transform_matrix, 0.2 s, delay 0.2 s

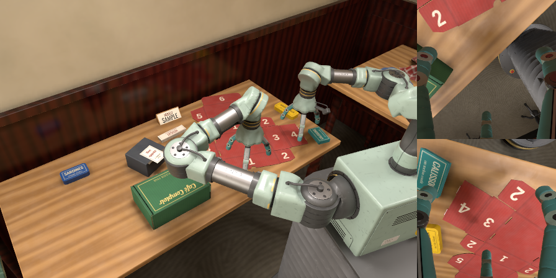R 530 -64 901, 0 0 -100, 0 100 0, 142, tips 0 -82 147, 71 41 147, -71 41 147. L 383 239 950, 0 0 -100, 0 -100 0, 142, tips 0 82 147, 71 -41 147, -71 -41 147. Base. Camera -370 639 1796, 70 -24 -67, -32 -95 0
right matrix: -1.000 0.002 -0.001 0.530 0.002 1.000 0.000 -0.064 0.001 0.000 -1.000 0.901; gripper: 0.142; thumb: 0.000 -0.082 0.147; index: 0.071 0.041 0.147; middle: -0.071 0.041 0.147
left matrix: 1.000 0.000 -0.002 0.383 0.000 -1.000 0.000 0.239 -0.002 0.000 -1.000 0.950; gripper: 0.142; thumb: 0.000 0.082 0.147; index: 0.071 -0.041 0.147; middle: -0.071 -0.041 0.147
base: 0.000 0.000 0.000

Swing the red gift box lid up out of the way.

right matrix: -1.000 0.000 -0.002 0.530 0.000 1.000 -0.002 -0.063 0.002 -0.002 -1.000 0.901
left matrix: 1.000 0.000 -0.002 0.384 0.000 -1.000 -0.002 0.241 -0.002 0.002 -1.000 0.949
base: 0.087 -0.065 0.159
